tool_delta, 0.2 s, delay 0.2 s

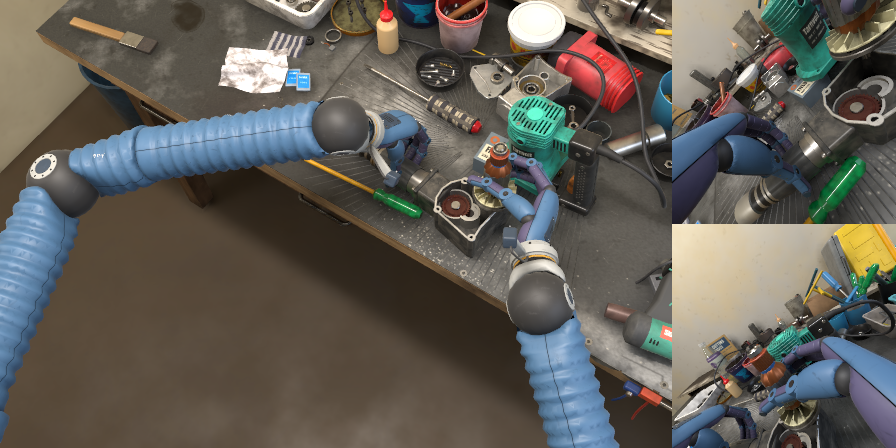R 134 956 578, -57 22 79, 81 -1 58, 37, tips 14 16 146, 23 68 143, 6 69 143, -11 72 138. L -1 1071 671, 4 100 -4, -70 0 -72, 46, tips 16 -10 144, 23 -70 143, 6 -71 143, -10 -70 137. Camera 1109, -10 88 47, 99 11 0

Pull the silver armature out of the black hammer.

R516499497500500500485t502534498i497476491m500484494r501492498 L501499503500500499485t508443494i497531487m500518492r500507498
